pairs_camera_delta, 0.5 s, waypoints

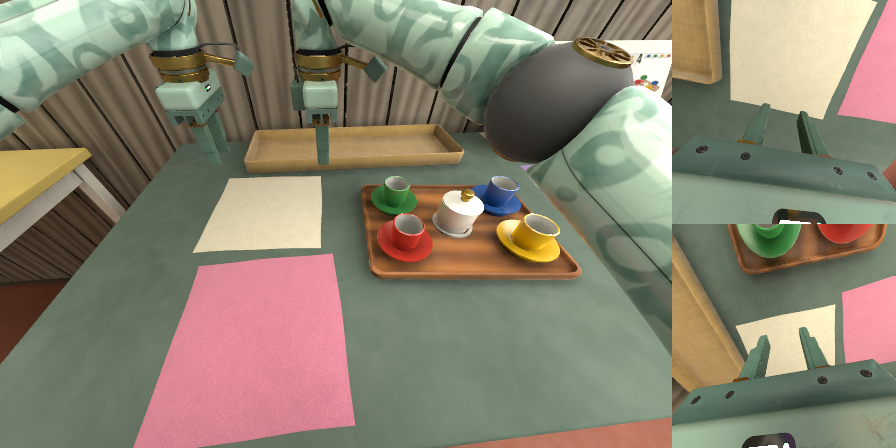R -24 -140 426, 0 70 72, 5 72 -69, 42. L -221 -136 422, 0 69 73, 5 72 -69, 39. Base. Head -6 46. Camera 354, 0 -70 -72

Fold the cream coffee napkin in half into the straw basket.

R: position x=+1 y=+0 z=+0 rotation rx=+0.0 ry=-0.1 rz=+0.1 | L: position x=+1 y=+0 z=-1 rotation rx=+0.0 ry=-0.1 rz=+0.1 | base forward=+8 left=+31 turn_left=+0.0
